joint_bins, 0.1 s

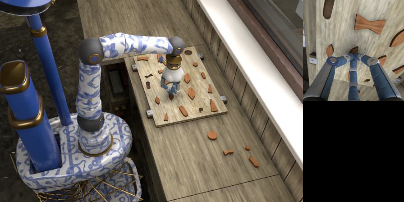R joints -52 4 -46 105 3 72 17, 428 54 851, 0 0 -100, 98 -20 0, 1, tips 0 -8 147, 7 4 147, -8 5 147. Torso joints 274. Base. Camera 90 -921 1943, 16 64 -75, 97 -25 0

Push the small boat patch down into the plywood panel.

128 129 128 130 129 125 127 1 128 126 127 129 129 127 127 129 127 128 128 128 128
